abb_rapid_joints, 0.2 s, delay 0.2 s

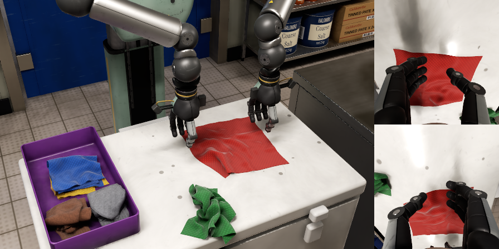R joints 113 16 -121 98 -63 20 -5, 524 -74 931, -2 -1 -100, -100 7 2, 40, tips 0 -29 145, 23 28 147, 0 28 147, -23 28 147. L joints 112 28 -124 98 -66 17 -28, 550 180 921, -1 1 -100, 100 -9 -1, 40, tips 0 30 145, 23 -28 147, 0 -28 147, -23 -28 147. Torso joints 716. Base. Camera 1491 -527 1780, -72 34 -60, 43 90 0
T_ROB_R: MoveAbsJ [113.3,15.8,-121.0,98.4,-63.3,19.5,-5.0], vmax, fine, tool0;
T_ROB_R: g_MoveTo 39.8;
T_ROB_R: Set_thumb [0.0,-29.4,145.2];
T_ROB_R: Set_index [23.0,27.9,146.8];
T_ROB_R: Set_middle [0.0,28.1,146.9];
T_ROB_R: Set_ring [-23.0,28.0,146.8];
T_ROB_L: MoveAbsJ [112.3,28.3,-123.6,97.6,-65.9,16.6,-28.2], vmax, fine, tool0;
T_ROB_L: g_MoveTo 40.1;
T_ROB_L: Set_thumb [0.0,29.8,145.3];
T_ROB_L: Set_index [23.0,-28.0,146.7];
T_ROB_L: Set_middle [0.0,-28.0,147.0];
T_ROB_L: Set_ring [-23.0,-27.6,147.1];
Set_torso [716.2];
Set_base [0.0,0.0,0.0];

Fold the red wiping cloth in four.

T_ROB_R: MoveAbsJ [109.5,10.5,-120.5,92.7,-62.4,19.3,-4.0], vmax, fine, tool0;
T_ROB_R: g_MoveTo 40.5;
T_ROB_R: Set_thumb [0.0,-30.2,145.1];
T_ROB_R: Set_index [23.0,28.4,146.8];
T_ROB_R: Set_middle [0.0,28.2,146.9];
T_ROB_R: Set_ring [-23.0,28.1,146.7];
T_ROB_L: MoveAbsJ [110.4,26.7,-124.0,95.6,-65.4,16.2,-28.5], vmax, fine, tool0;
T_ROB_L: g_MoveTo 40.2;
T_ROB_L: Set_thumb [0.0,30.0,145.2];
T_ROB_L: Set_index [23.0,-28.3,147.2];
T_ROB_L: Set_middle [0.0,-28.1,146.9];
T_ROB_L: Set_ring [-23.0,-28.4,147.2];
Set_base [0.1,0.0,0.0];
